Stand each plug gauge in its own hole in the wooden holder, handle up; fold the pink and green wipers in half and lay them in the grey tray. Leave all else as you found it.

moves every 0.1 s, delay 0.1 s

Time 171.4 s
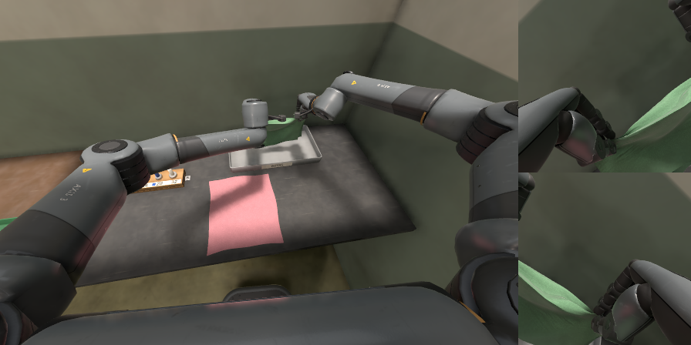C552 R541614415495593536487464592000t517527623i523543622m506543623r487548621e595549306 L492614408495593536513536408000t516467624i524452624m506453624r487452621e431569307

R468515536505500501500 L469514534505500500500
R473516529505499500500 L474516526504499500500
R483519514 L484519510503499500500e505507498
R493521499502500500500 L494521495
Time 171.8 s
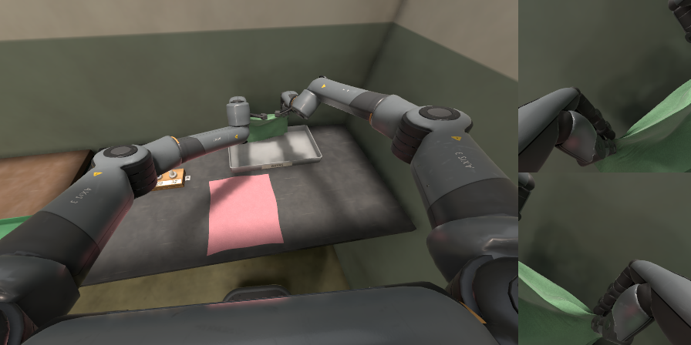C552 R527620430493591542486458590000t517527623i523543622m506543623r487548621e575557315 L478620423493591542514542410000t516467624i524452624m506453624r487452621e435572307

R500521489 L500520486501500500500
R504522483500500500500 L504521481499500500500
R505523479497500499500 L504522479496500499500
R504524477493500499500 L504524477493500499500
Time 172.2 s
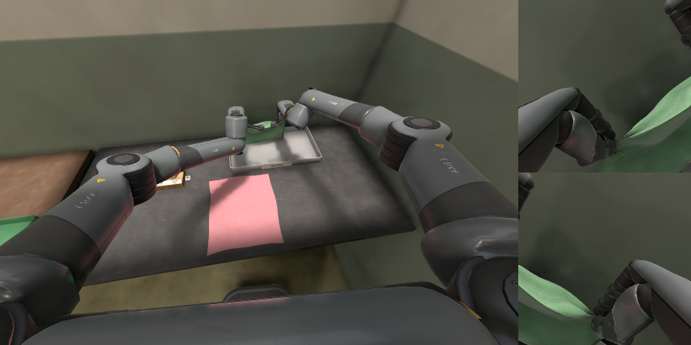C552 R525630427493590543486457589000t517527623i523543622m506543623r487548621e574563315 L477630419493590542514543411000t516467624i524452624m506453624r487452621e432576305

R504524475491500499500 L504524475491500499500e491505496
R504525474491500499500 L504524475491500499500e492504496
R504525474492500498500 L504524475492500499500e493506495
R504524475492500498500 L504524475492500499500e494507495
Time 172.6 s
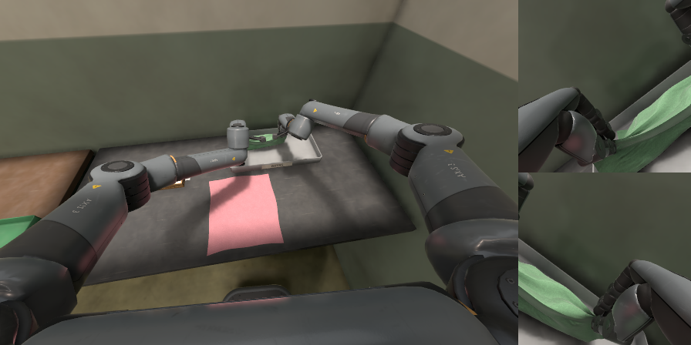C552 R527643414495595531485469594000t517527623i523543622m506543623r487548621e581565312 L479642406495595530515531406000t516467624i524452624m506453624r487452621e427580302

R504520478492500499500 L503521478492500499500e495505496
R503517480493500499500 L503517481493500499500
R502514482495500499500 L503513483495500499500
R503511485 L502510484497500499500
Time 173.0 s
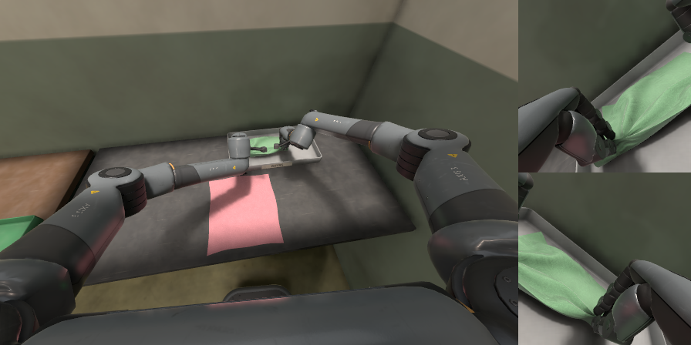C552 R529650405497598521485479597000t517527623i523543622m506543623r487548621e583565311 L480650397496598521515521403000t516467624i524452624m506453624r487452621e426582301

R503509486498500500500 L502509485498500500500
R502507488498500500500i500498499m500501500r500501500 L502507489498500500500t502483495i499508497m500502499r500499500
R501503493t500502499i501510503m500511502r499507500 L501504494t501493497i500497500m500493500r499492501
R500500497t500496501i502521504m500524504r498518501 L500501496t500506499i501485501m500484501r498482501
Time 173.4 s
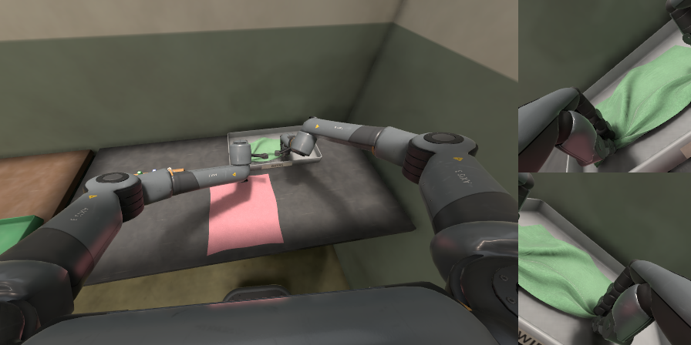C552 R530655398497598518485482597000t517527623i523543622m506544623r487548621e586566309 L481654391497598517515517403000t517467624i524451624m506453624r487452621e424584299

R500499498t500493501i502527503m500525503r498520500 L500500497t500513499i502477500m500474502r498479501
R500499497m500516500r498520500 L500499497t500515500i502478499m500480500r499486499
R500498497i501514499m500510499r499510499 L500498497r499493499
R500498498r499506499 L501498498t500504501r499494499
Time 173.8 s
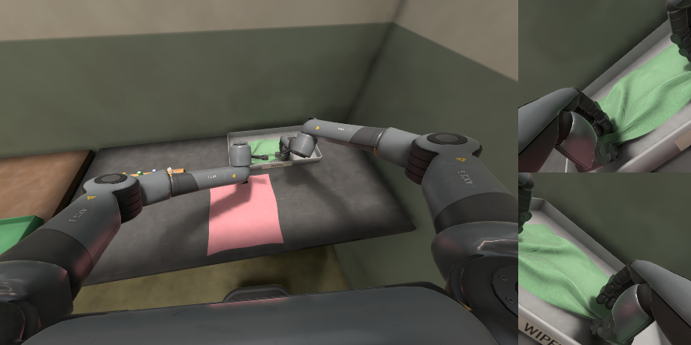C552 R530655397497598518485482597028t517522623i525566626m506568626r486568622e587566308 L482654390497599517515517403028t517476623i525432625m506430626r486432622e423584298

Li500499500
R500499500r500501500 Lr500497500
L500499500t500499500
hold
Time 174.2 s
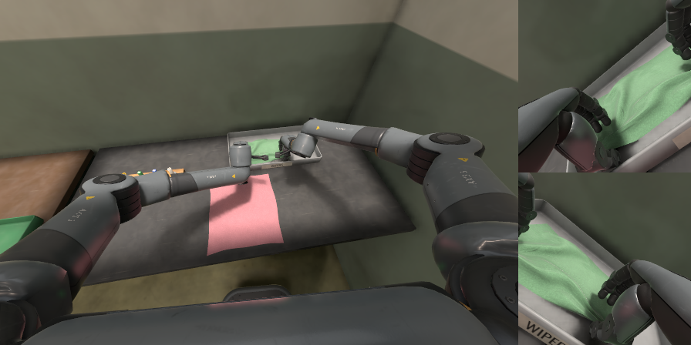C552 R530654397497598518485482597036t517521624i526573625m506573625r485574621e587566308 L482654389497599517515517403037t517480624i526427624m506427624r485427621e423584298

R500497499t500496500i500504500m500504500r500503500 L500496500t500504499i500496500m500496500r500496500
R500489499t500495500i500505500m500505500r500505500 L500489499t500505500i500495500m500495500r500495500
R499479497 L498480496
R497471490 L496472490e482486500
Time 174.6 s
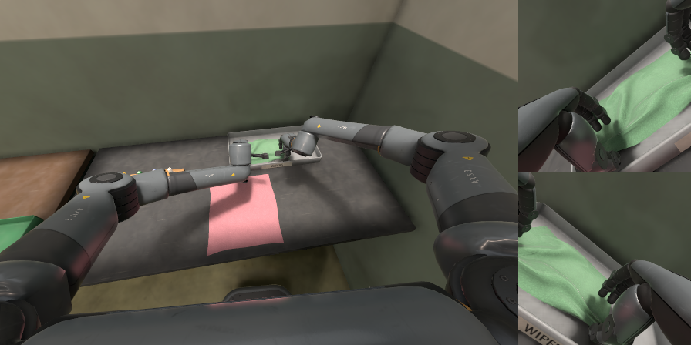C552 R530649396497598518485482597044t517517624i526577625m506577625r485577621e589563308 L481649388497599517515517403045t517484624i526423624m506423624r485423621e420583298

R494471480499500500500 L494471482e477485498
R491479470498500500500 L490479470499500500500
R488490461497500499500 L487489461497500499500
R486498456 L485498456497500499500
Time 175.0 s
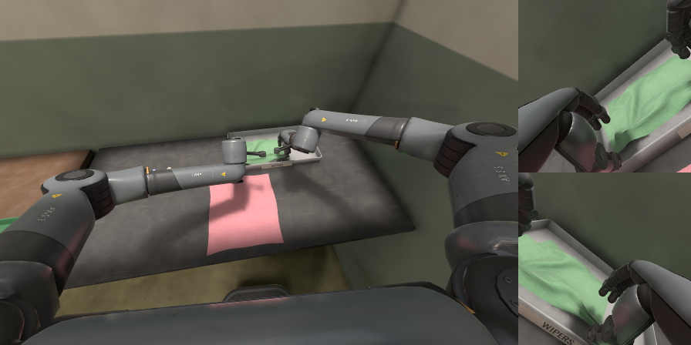C552 R526640384498599515485484598046t517516624i526578625m506578625r485578621e596557305 L478639376498599516515516402046t517484624i526422624m506422624r485422621e408578295

R485503454498500500500 L484503454497500500500e472499480
R485505453497500500500 L484505453497500500500e474497480
R485504453497499499500 L485505453497499500500e475498478
R485505453497500499500 L485505453497499500500e477499477
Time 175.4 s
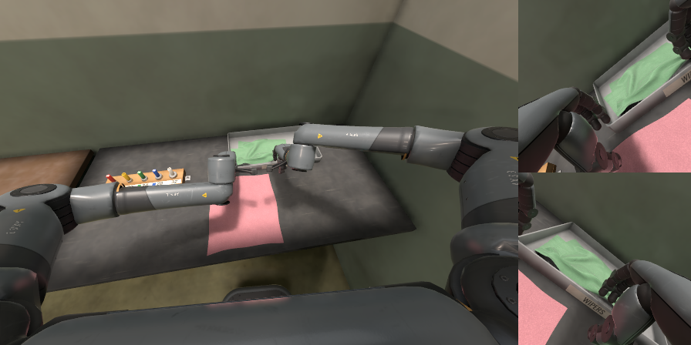C552 R519642363498599512484487598046t517516624i526578625m506578625r485578621e599558302 L471641356498599512515512402046t517484624i526422624m506422624r485422621e396578285

R485505454 L484505453497500500500e477498475
R485505454498500500500 L484506453e478497474
R485504455497499500500 L485505454497500499500e480496474
R486504458497499499500 L487504458e483495476
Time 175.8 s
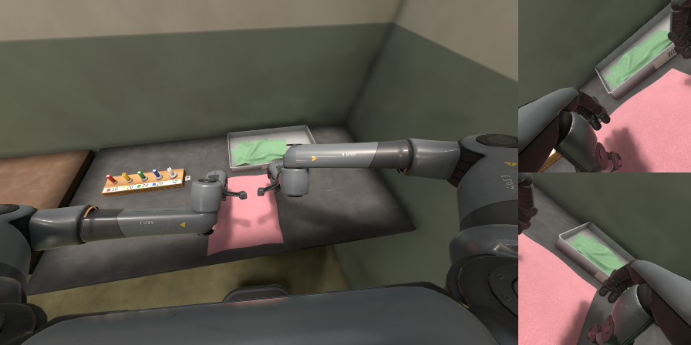C552 R513644345498600510485490598046t517516624i526578625m506578625r485578621e599561301 L465643338498600510515510402046t517484624i526422624m506422624r485422621e389577277

R489504464498500499500 L489504464498500500500e486495480
R492503474 L491503474
R495502484499500500500 L495502485
L498501494499500500500
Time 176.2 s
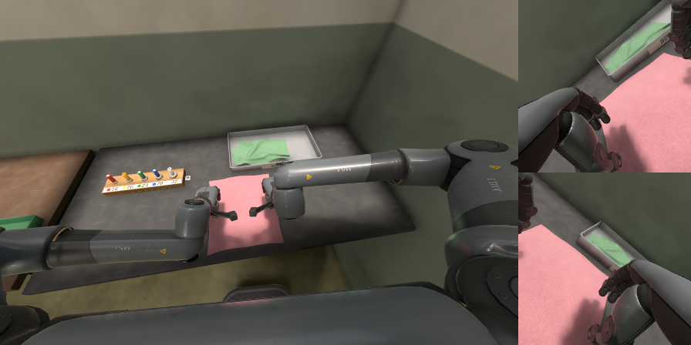C552 R509645331499600508484492598046t517516624i526578625m506578625r485578621e597565302 L460644324499600508515508401046t517484624i526422624m506422624r485422621e382575268

R500500499
L500500500
R500500500
R499498503t500506500i500495500m500495500r500496500 L500499500
R496494510501500500500t500512500i499489500m500489500r501490500 L500498500
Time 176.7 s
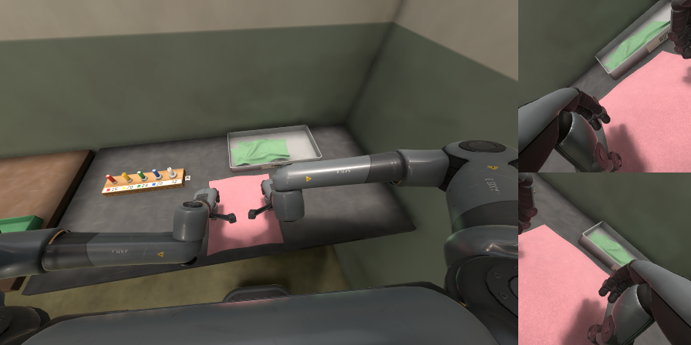C552 R508645330499600507484493599046t517516624i526578625m506578625r485578621e597565302 L460644323499600507515507401046t517484624i526422624m506422624r485422621e381575267

R492488521503501501500t500513500i499487500m500487500r501488500 L500496500
R488482532504501502500t500511500i499491500m500489500r501488500 L500494500
R486479539505501503500t500503499i500497499m500498499 L500493500
R484478543505501503500t500498500i500497500m500498500r500499500 L500492500
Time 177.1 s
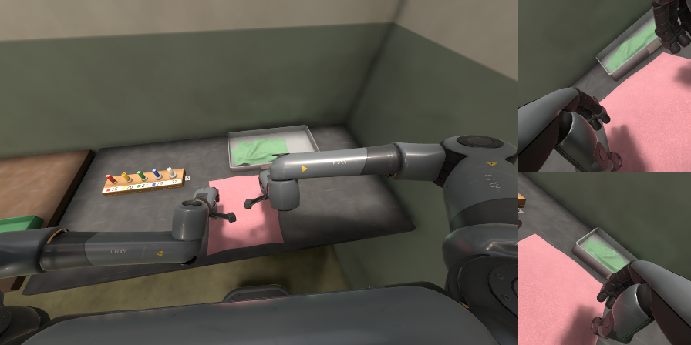C552 R505640339497599511485489598021t517528624i525565625m506565625r486567621e595563304 L460642323499600507515507401046t517484624i526422624m506422624r485422621e381574267

R483479545505501503500t500502500m500498500r500498500 L500490500
R483481546506501503500t500504499i500497499m500497499r500499500 L500489500
R483483546506501503500t500500501i500499500m500498500r500499500 L500487500
R482485547506501503500t500501500i500499500m500499500r500499500 L500486500
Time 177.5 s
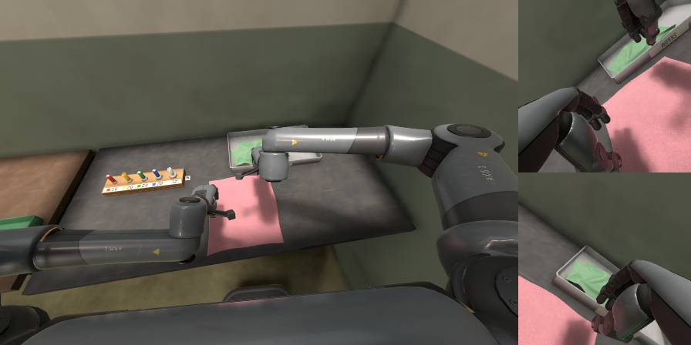C552 R497630362493598520488480597015t517531623i525562624m506562624r486563621e586561310 L460637323499600507515507401046t517484624i526422624m506422624r485422621e380571267

R482487548507501503500t500504499i500497500m500498500 L500485500
R482489548507501503500t500502500i500499500m500500499 L500485501e499501496
R482492548507501503500i500501500m500501500 L503486500500501500500e502519488
R482495548508501503500i500502500 L505488499e508545474
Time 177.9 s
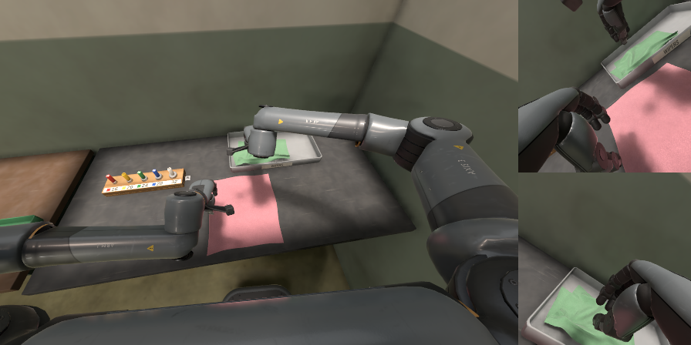C552 R490625381490596527490472595011t517533623i525560624m506561624r486562621e578561314 L460632323499600507515507401046t517484624i526422624m506422624r485422621e379571266

R482496549508501503500 L499489500500499500500e513555465
R482497549507501503500 L496491500e514542470
R482499548507501503500 L497492500e513528481
R482501546507501503500e453500503 L499493501e512522487
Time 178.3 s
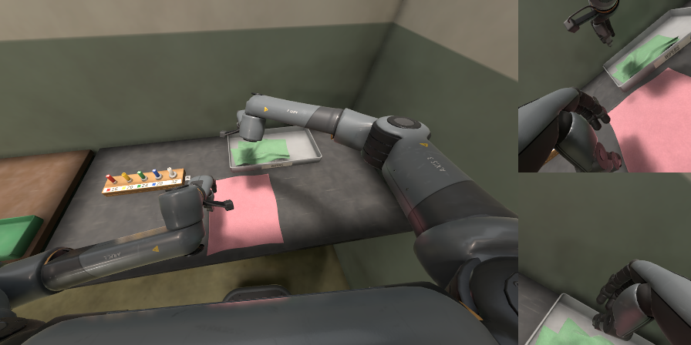C552 R482623403487592537493462592014t517532624i525562625m506562625r486562621e563563317 L460627323499600506515506401046t517484624i526422624m506422624r485422621e384590254

R485502540506501502500e450494501 L500495501e511518490
R489500530505500502500e458493498 L500496500e509513493
R493499518e470496497 Le506509495
R498499508502500501500
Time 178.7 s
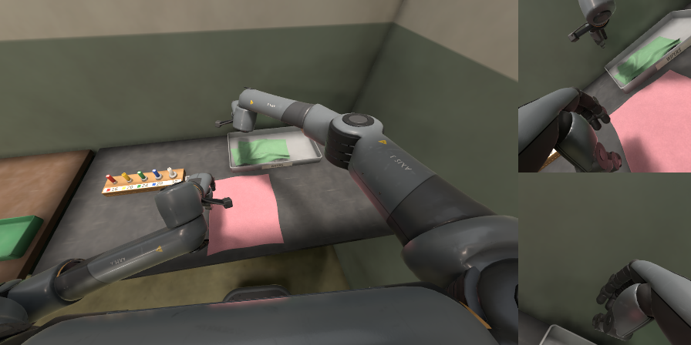C552 R475623422484588545495454589014t517532624i525562625m506562625r486562621e541561317 L460624323499600506515507401046t517484624i526422624m506422624r485422621e389598248

L501499500
hold
L500500500
R500501500 L499501500
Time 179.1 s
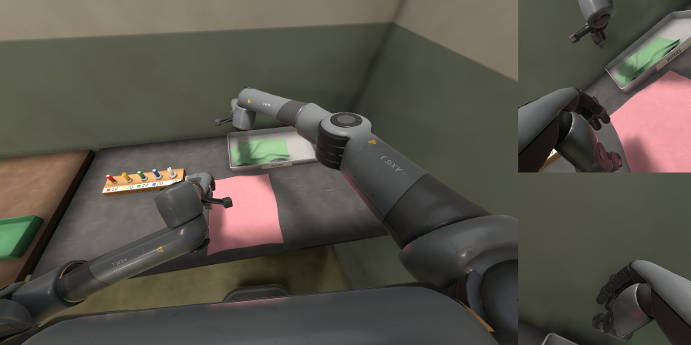C552 R475623423483587546495453588014t517532624i525562625m506562625r486562621e540561317 L460624323499600507515507401046t517484624i526422624m506422624r485422621e389598248

R500506499e499506500 L500506499e500506500
R500514499e500514500 L500513499e501515500
R500520500e499520500 L500520500e501521500
R500525501e497523499 L500525501e500522499
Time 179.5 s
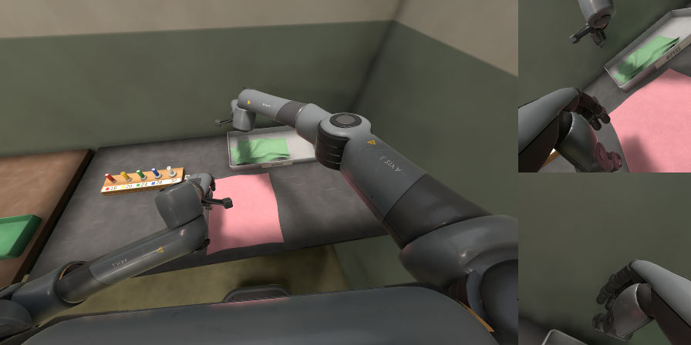C552 R475623423483587546495453588014t517532624i525562625m506562625r486562621e540561317 L460624323499600507515507401046t517484624i526422624m506422624r485422621e389599248

R500526500e497524499 L500527500e500522499
R500523500e499523499 L500524500e500522500
R500521499e499522500 L500521500e500522500
R500520499e500521500 L501520500e500521500
